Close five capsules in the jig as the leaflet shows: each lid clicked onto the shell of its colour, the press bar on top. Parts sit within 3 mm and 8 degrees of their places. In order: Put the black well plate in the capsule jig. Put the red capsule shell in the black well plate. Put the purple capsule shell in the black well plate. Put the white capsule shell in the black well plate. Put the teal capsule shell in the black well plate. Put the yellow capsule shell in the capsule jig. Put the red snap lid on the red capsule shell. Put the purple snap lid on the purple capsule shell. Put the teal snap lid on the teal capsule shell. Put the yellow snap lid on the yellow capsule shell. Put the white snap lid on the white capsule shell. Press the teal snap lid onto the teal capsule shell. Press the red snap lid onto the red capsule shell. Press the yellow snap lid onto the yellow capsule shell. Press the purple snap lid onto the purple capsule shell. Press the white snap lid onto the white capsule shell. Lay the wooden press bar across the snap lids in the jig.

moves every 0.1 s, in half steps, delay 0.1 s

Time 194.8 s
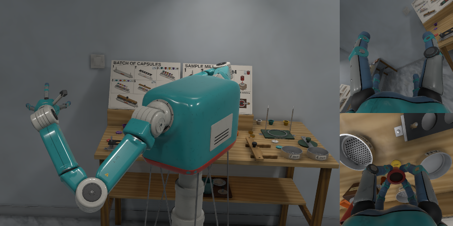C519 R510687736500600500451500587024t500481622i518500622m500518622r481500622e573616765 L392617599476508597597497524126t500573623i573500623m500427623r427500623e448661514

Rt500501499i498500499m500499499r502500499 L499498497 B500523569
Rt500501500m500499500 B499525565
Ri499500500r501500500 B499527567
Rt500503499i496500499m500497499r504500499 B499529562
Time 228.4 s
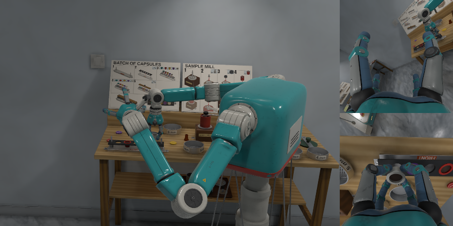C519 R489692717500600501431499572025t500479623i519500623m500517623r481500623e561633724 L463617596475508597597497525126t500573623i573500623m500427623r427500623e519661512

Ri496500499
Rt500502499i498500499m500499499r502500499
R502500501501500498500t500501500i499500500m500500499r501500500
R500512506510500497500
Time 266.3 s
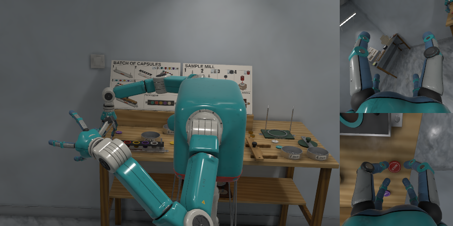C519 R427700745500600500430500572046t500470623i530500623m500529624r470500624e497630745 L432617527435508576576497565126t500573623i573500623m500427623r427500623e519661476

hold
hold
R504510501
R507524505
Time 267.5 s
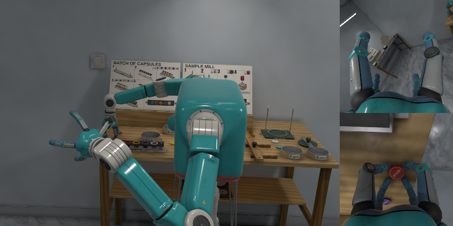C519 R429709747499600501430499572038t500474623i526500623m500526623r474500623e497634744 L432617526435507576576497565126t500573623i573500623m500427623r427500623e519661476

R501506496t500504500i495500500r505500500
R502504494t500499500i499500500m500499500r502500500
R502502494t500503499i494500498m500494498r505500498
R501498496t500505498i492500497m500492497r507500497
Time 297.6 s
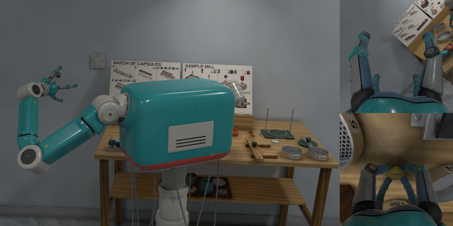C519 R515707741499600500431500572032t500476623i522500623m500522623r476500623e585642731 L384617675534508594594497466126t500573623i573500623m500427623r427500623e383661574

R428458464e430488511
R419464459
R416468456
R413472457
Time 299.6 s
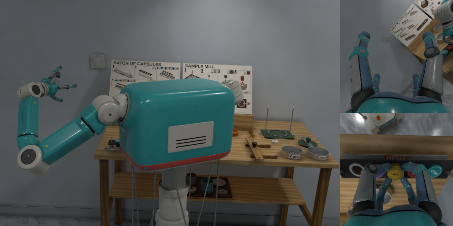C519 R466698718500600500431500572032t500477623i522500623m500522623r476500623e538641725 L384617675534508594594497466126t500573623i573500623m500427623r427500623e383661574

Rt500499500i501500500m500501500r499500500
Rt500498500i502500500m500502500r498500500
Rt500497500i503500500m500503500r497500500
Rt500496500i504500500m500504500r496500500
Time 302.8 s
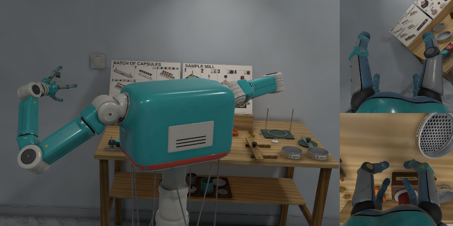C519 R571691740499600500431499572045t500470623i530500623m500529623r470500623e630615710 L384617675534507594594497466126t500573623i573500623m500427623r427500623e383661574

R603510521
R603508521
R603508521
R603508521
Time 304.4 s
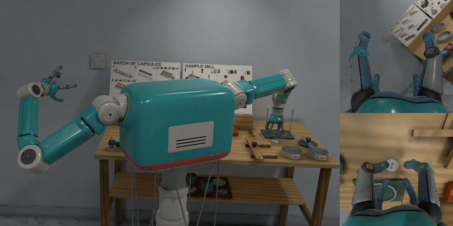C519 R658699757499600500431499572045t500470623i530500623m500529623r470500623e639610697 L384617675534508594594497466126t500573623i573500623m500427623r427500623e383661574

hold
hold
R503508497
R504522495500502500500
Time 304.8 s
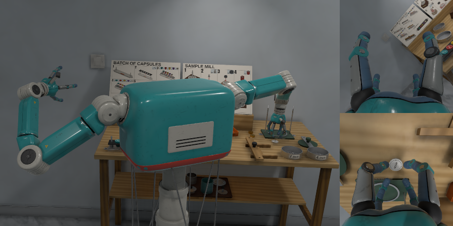C519 R659699757500600500430500572045t500470623i530500623m500529623r470500623e639612698 L384617675534508594594497466126t500573623i573500623m500427623r427500623e383661574

R501534496
R501536498
R501528498
R501518498t500505500i495500500m500497500r504500500e495508507
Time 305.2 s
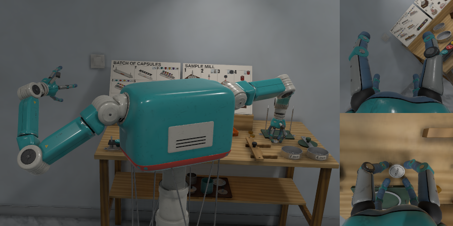C519 R660708757500600500431500572045t500470623i530500623m500529623r470500623e638617699 L384617675534508594594497466126t500573623i573500623m500427623r427500623e383661574

R501510498t500506500m500496500r505500500
R498508499i494500500
Rt500506499i494500499m500496500r505500500
R495506502i494500499m500496500r505500500
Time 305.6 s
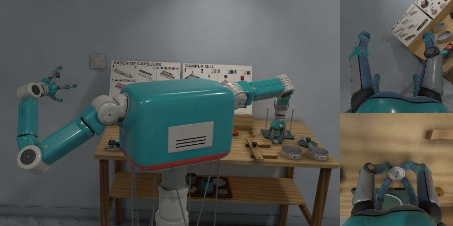C519 R661708756501600500431501573039t500474624i525500623m500526623r475500623e638617699 L384617675534507594594497466126t500573623i573500623m500427623r427500623e383661574

R495504502t500506500i495500500m500496500
R496502501t500501500i499500500m500499500r501500500
R496500501t500503498i493500497m500494498r505500498
R496496501t500504497i492500496m500493497r507500497
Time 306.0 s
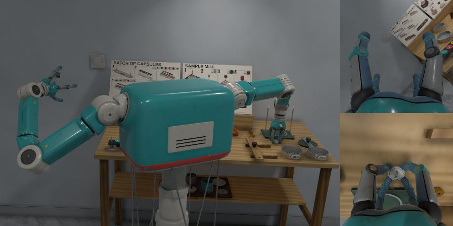C519 R660708756501600500431500573034t500477624i523500624m500525623r476500623e638617699 L384617675534507594594497466126t500573623i573500623m500427623r427500623e383661574

R492478499t500504498i493500497
R486460497500500500500m500494498
R457452489
R426456482
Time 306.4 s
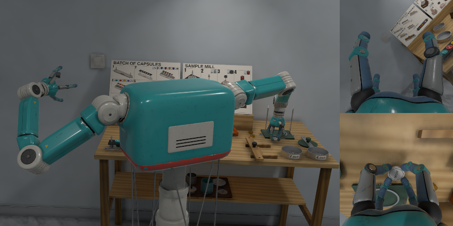C519 R657703756500600500431500573033t500477622i522500623m500524623r476500623e638613698 L384617675534508594594497466126t500573623i573500623m500427623r427500623e383661574

R406466478
R395476474
R392480475
R392480475
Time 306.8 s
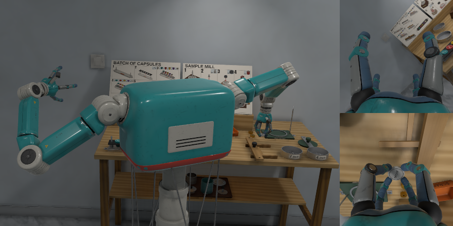C519 R636697751500600500431500573033t500477622i522500623m500524623r476500623e639601694 L384617675534508594594497466126t500573623i573500623m500427623r427500623e383661574

R393480473
R392480475500500500500
R395482474
R392482475
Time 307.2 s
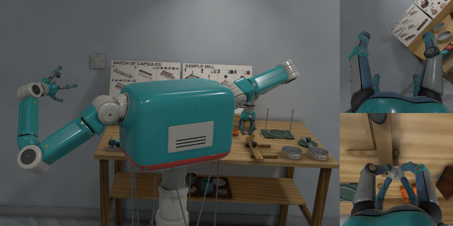C519 R612693746500600501431500573033t500477622i522500623m500524623r476500623e639598694 L384617675534508594594497466126t500573623i573500623m500427623r427500623e383661574

R395480474
R395480474
R394482475
R394482475
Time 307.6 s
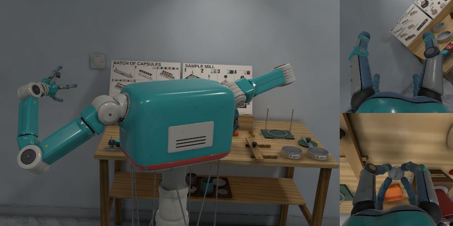C519 R588690740500600501431500573033t500477622i522500623m500524623r476500623e637603698 L384617675534508594594497466126t500573623i573500623m500427623r427500623e383661574

R393480473e469550551
R395480474e456552559
R394482475500498500500e446550564
R392482475e432554565
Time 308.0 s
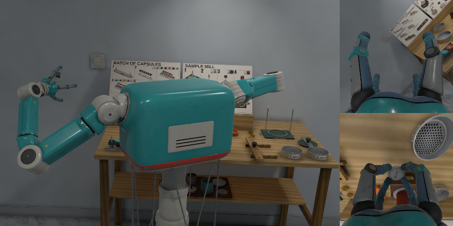C519 R564686735500600500431500573033t500477622i522500623m500524623r476500623e630614709 L384617675534508594594497466126t500573623i573500623m500427623r427500623e383661574

R393482473e422552564
R395480474
R395482474
R394482475
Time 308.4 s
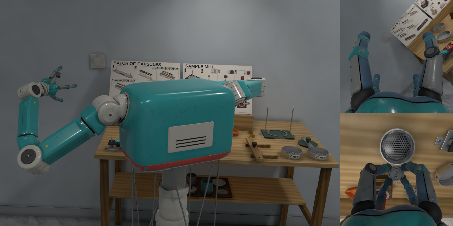C519 R539683730500600500431500572033t500477622i522500623m500524623r476500623e614625723 L384617675534508594594497466126t500573623i573500623m500427623r427500623e383661574

R395482474
R393482473
R393482473
R393484473
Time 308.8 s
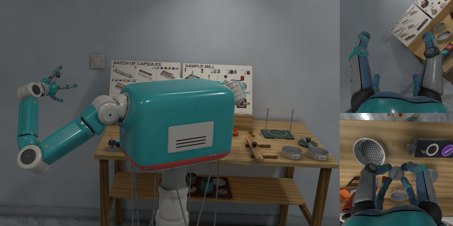C519 R515679724500600500431500572033t500477622i522500623m500524623r476500623e589631733 L384617675534508594594497466126t500573623i573500623m500427623r427500623e383661574

R400494476
R411510477
R434540483
R457564489
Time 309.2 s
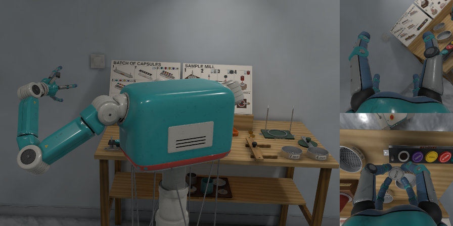C519 R494681720500600500431500572033t500477622i522500623m500524623r476500623e565633735 L384617675534508594594497466126t500573623i573500623m500427623r427500623e383661574

R479560493499500502500
R493544495
R499522497
hold
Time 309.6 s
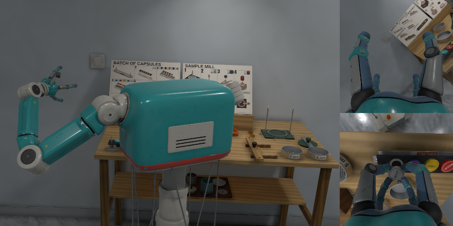C519 R490693719500600500431500572033t500477622i522500623m500524623r476500623e560640732 L384617675534508594594497466126t500573623i573500623m500427623r427500623e383661574

hold
hold
hold
R501512496
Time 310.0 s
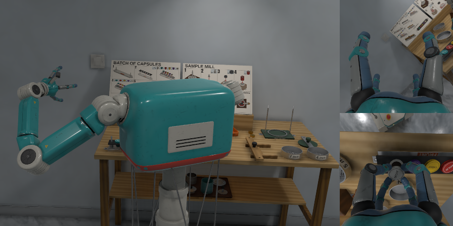C519 R490693719500600500431500572033t500477622i522500623m500524623r476500623e560640732 L384617675534508594594497466126t500573623i573500623m500427623r427500623e383661574

R500526494
R499526496
R501518498t500502499i495500498m499495498r505500498
R501510498t500501500i498500500m500498500r502500500
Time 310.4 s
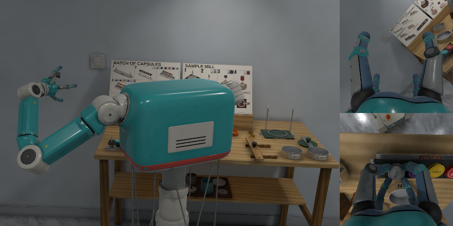C519 R490698718500600500431500572033t500477622i522500623m500524623r476500623e560643731 L384617675534508594594497466126t500573623i573500623m500427623r427500623e383661574

Rt500499500i501500500m500501500r499500500
Rt500498500i502500500m500502500r498500500
Rt500497500i503500500m500503500r497500500
Rt500496500i504500500m500504500r496500500
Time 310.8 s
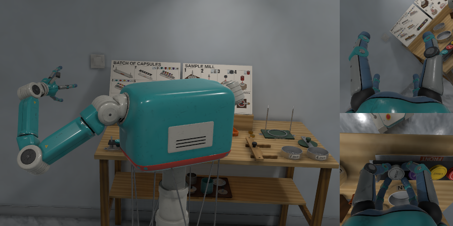C519 R490700718500600500431500572036t500476623i524500623m500525623r475500623e560644731 L384617675534508594594497466126t500573623i573500623m500427623r427500623e383661574

Ri505500500
Rt500497500
Rm500502500
Rr499500500
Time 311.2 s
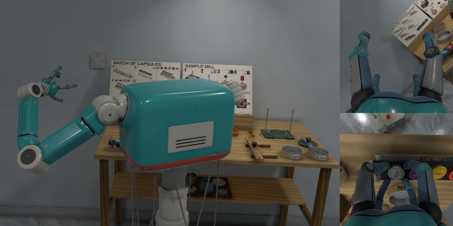C519 R490699718500600500431500572043t500472623i529500623m500529623r471500623e560644731 L384617675534508594594497466126t500573623i573500623m500427623r427500623e383661574

R500496500t500503500i495500500m500496500r504500500
R496484499t500511500i488500500m500488500r512500500
R489472500i488500500m500488500
R466474501t500511501i488500500m500488500r512500500
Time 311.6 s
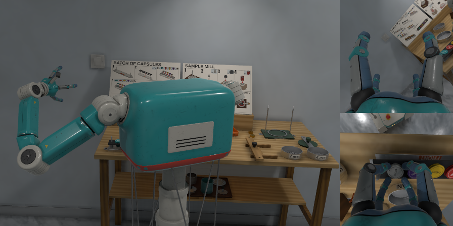C519 R489697718500600501431499572033t500477623i523500624m500523623r477500623e560643731 L384617675534508594594497466126t500573623i573500623m500427623r427500623e383661574

R441482500499500497500t500502499i495500498m500496498r504500498
R419488501t500505498i492500497m500492497r508500497
R404490502t500501499i498500499m500498499r502500499
R398492500t500505499i494500498m500494498r506500498
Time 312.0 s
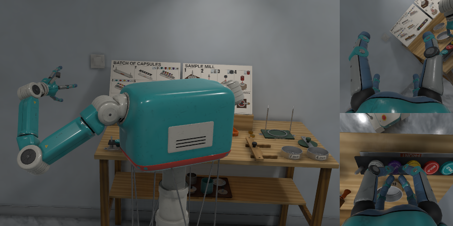C519 R474694719501600500431501572016t500484622i513500622m500514622r486500622e547641729 L384617675534508594594497466126t500573623i573500623m500427623r427500623e383661574

R398494500
R402498502
R411498500t500498501i503500502m500503502r497500502
R434498500t500501500i499500500m500499500r501500500
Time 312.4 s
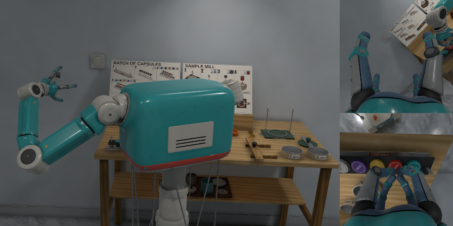C519 R452694720501600500431501572009t500488621i509500620m500510620r490500620e526637719 L384617675534508594594497466126t500573623i573500623m500427623r427500623e383661574

R458498500t500499502i504500503m500503503r497500503
R480498502t500501500i498500500m500499500r501500500
Rt500498501i503500501m500503501r497500501
Rt500499501m500501501r499500501
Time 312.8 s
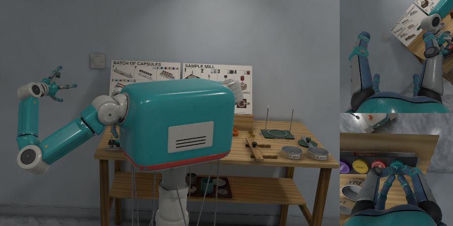C519 R444693720500600500431500572011t500488622i511500622m500512622r488500622e515634710 L384617675534508594594497466126t500573623i573500623m500427623r427500623e383661574

Ri502500501
R501500498
R501514498
R499530497
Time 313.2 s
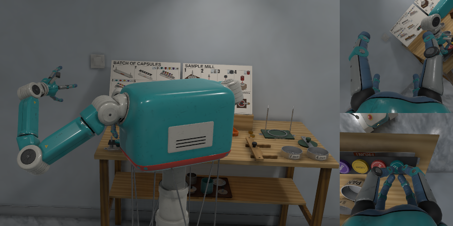C519 R444694720500600500431500572014t500486624i513500623m500513623r487500623e515634710 L384617675534508594594497466126t500573623i573500623m500427623r427500623e383661574

R498530499
R501522498
R501520498
R501516498498500499500
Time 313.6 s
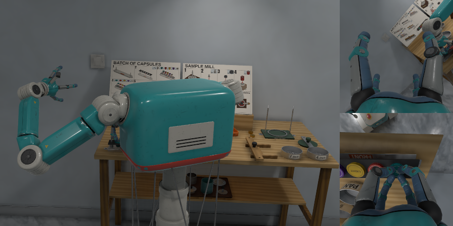C519 R444698720500600501431499572013t500487623i513500623m500513623r487500623e514636709 L384616675534507594594497466126t500573623i573500623m500427623r427500623e383661574

R501494498t500501500e504490506
R507470498e512484519
R532466499e537494540
R558482497
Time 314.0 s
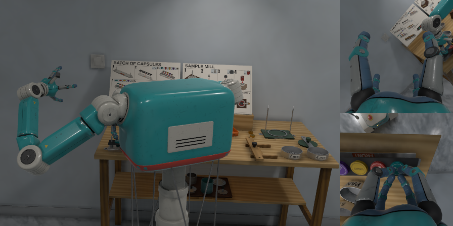C519 R445694720500600500431500572013t500487623i513500623m500513623r487500623e515634710 L384617675534508594594497466126t500573623i573500623m500427623r427500623e383661574

R556498498t500499500
R537508498
R518516498500500500500
R505524498
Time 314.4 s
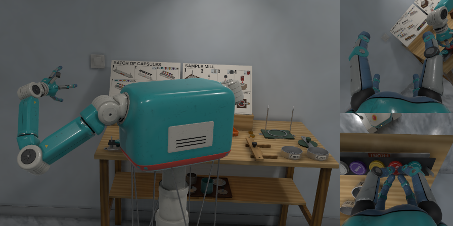C519 R455695719500600500431500572013t500487623i513500623m500513623r487500623e526637719 L384617675534508594594497466126t500573623i573500623m500427623r427500623e383661574

R501526498
R500520500
R501520498
R501516498t500501500
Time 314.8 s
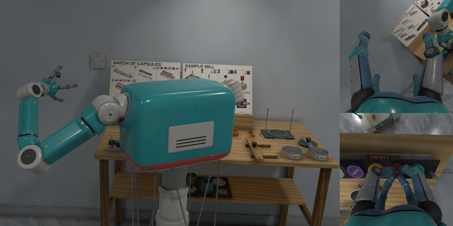C519 R455698719500600500431499572013t500486623i513500623m500513623r487500623e527639719 L384617675534507594594497466126t500573623i573500623m500427623r427500623e383661574

R500492500i501500500
R506470500
R530466498
R557482495
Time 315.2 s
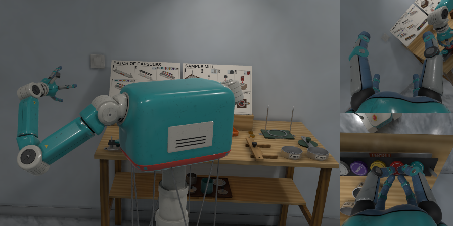C519 R456694719500600500431500572013t500487623i513500623m500513623r487500623e527638720 L384617675534508594594497466126t500573623i573500623m500427623r427500623e383661574

R556498497
R537508498
R517518500
R504524499
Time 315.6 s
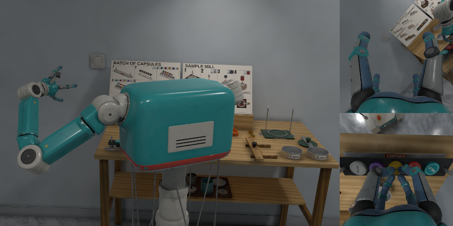C519 R467695719500600500431500572013t500487623i514500623m500513623r487500623e537640725 L384617675534508594594497466126t500573623i573500623m500427623r427500623e383661574

R501524498
R501520498
R501522498t500499500
R501516498
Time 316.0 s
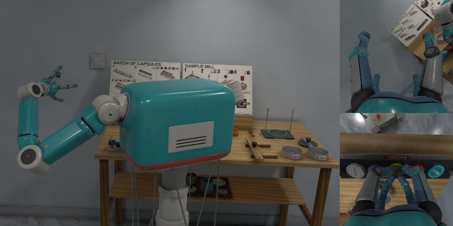C519 R467698719500600500431499572012t500487623i513500623m500513623r487500623e538641724 L384617675534507594594497466126t500573623i573500623m500427623r427500623e383661574

R501492498
R507470498t500499501i500500501e507482511
R532466499e533484520
R558482497i499500500e553496523
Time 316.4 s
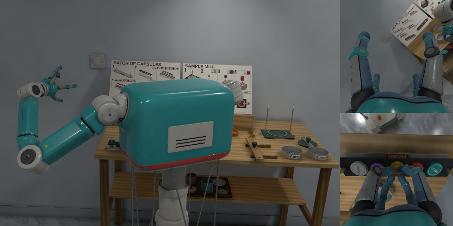C519 R470694719500600500431500572014t500486623i514500624m500513623r487500623e541639727 L384617675534508594594497466126t500573623i573500623m500427623r427500623e383661574

R554500498t500501500
R536508500500500500500
R517518500
R505524498
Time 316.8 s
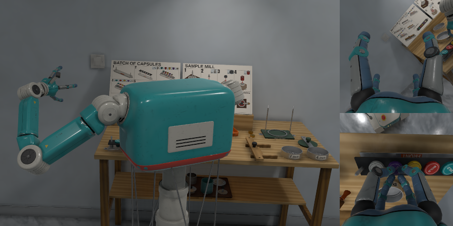C519 R478695719500600500431500572013t500487623i513500623m500513623r487500623e548640729 L384617675534508594594497466126t500573623i573500623m500427623r427500623e383661574

R501524498
R501520498
R501522498
R500516500
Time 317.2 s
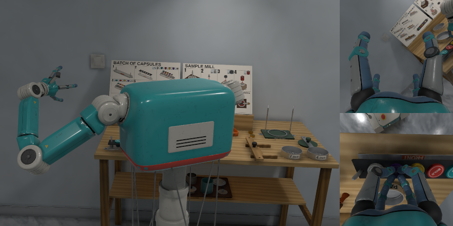C519 R478698719500600500431499572012t500487623i513500623m500513623r487500623e549642729 L384617675534507594594497466126t500573623i573500623m500427623r427500623e383661574

R500494500i501500500
R506470500t500499500
R532466499
R558482497
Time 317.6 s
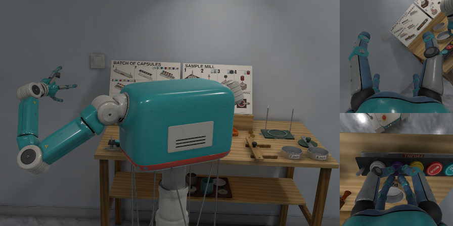C519 R479694719500600500431500572013t500487623i513500623m500513623r487500623e549641729 L384617675534508594594497466126t500573623i573500623m500427623r427500623e383661574

R554500498
R536508500t500501500
R517518500
R504524499
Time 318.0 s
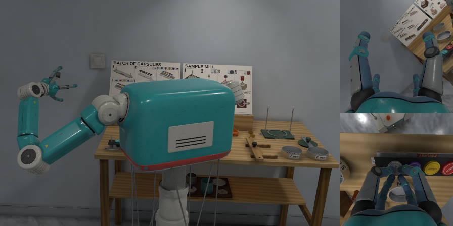C519 R490696718500600500431500572013t500487623i514500623m500513623r487500623e559641731 L384617675534508594594497466126t500573623i573500623m500427623r427500623e383661574

R501524498
R501520498
R501522498
R501516498t500499500
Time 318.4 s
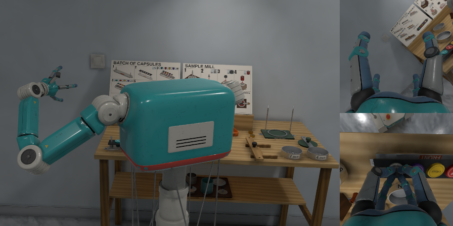C519 R490698718500600500431499572012t500487623i513500623m500513623r487500623e560643731 L384617675534507594594497466126t500573623i573500623m500427623r427500623e383661574

R501494498
R501470498i499500500
R500468500
R503484499
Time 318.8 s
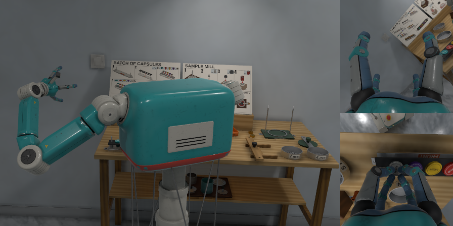C519 R490695718500600500431500572014t500486623i513500623m500513623r487500623e560642731 L384617675534508594594497466126t500573623i573500623m500427623r427500623e383661574

hold
hold
Ri501500500
hold
R503488499500502500500t500492500i509500500m500509500r491500500
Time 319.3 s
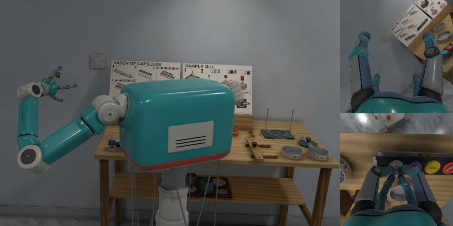C519 R490694718500600500431500572014t500486623i513500623m500513623r487500623e560641732 L384617675534508594594497466126t500573623i573500623m500427623r427500623e383661574

R504470499500508500500t500487500i514500500m500513500r487500500
R523458500500514500500
R552456502500520500500r492500500e548474513
R580468503500526500500e577480510
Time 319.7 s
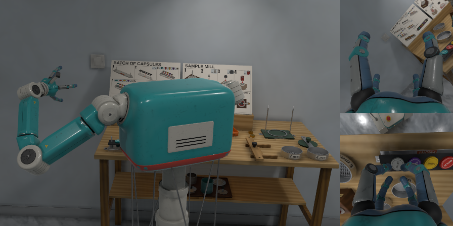C519 R492689718500600500435500576034t500476623i523500623m500523623r477500623e562639733 L384617675534508594594497466126t500573623i573500623m500427623r427500623e383661574

R599486503500532500500
R607498504500534500500
R609502504500536500500
R607504504498536499500
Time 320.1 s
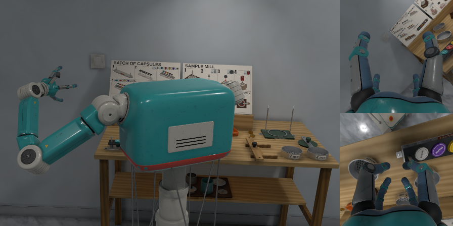C519 R512685719499600500455499589039t500473623i527500623m500526623r473500623e583636733 L384617675534508594594497466126t500573623i573500623m500427623r427500623e383661574

R607504504498536499500
R607504504499536497500
R605504503501538498500
R603504502500538500500
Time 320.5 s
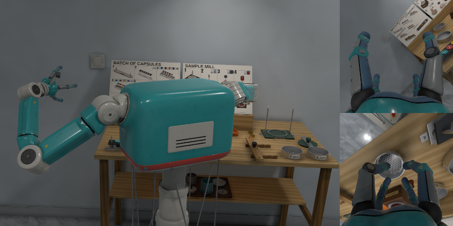C519 R539686720500600500485500599039t500473623i527500623m500526623r473500623e614630722 L384617675534508594594497466126t500573623i573500623m500427623r427500623e383661574

R603504502498536499500
R603504502498536499500
R603502502500538500500
R604502505500538500500
